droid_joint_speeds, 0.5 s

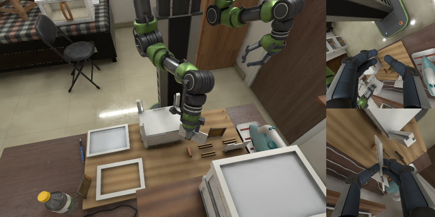R joints -17 6 100 -22 -82 -123, 522 -98 227, -4 19 -98, -78 61 15, 0, tips 0 -8 143, 12 6 146, -12 6 146. L joints 17 -21 142 0 -109 -145, 277 228 323, -23 -45 -86, 59 64 -49, 15, tips 0 16 146, 12 -15 146, -12 -15 146. Torso joints 789. Base. Camera 833 -278 842, -59 12 -80, 21 98 -1

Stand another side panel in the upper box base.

[0.34, -0.23, 0.45, -0.11, -0.33, 0.20, 1.00, 0.000, 0.000, 0.000, 0.000, 0.000, 0.000, 0.000, 0.000, 0.000, 0.00, 0.00, 0.00, 0.00, 0.00, 0.00, 0.88, 0.000, 0.000, 0.000, 0.000, 0.000, 0.000, 0.000, 0.000, 0.000, 0.000, 0.000, 0.000, 0.000]
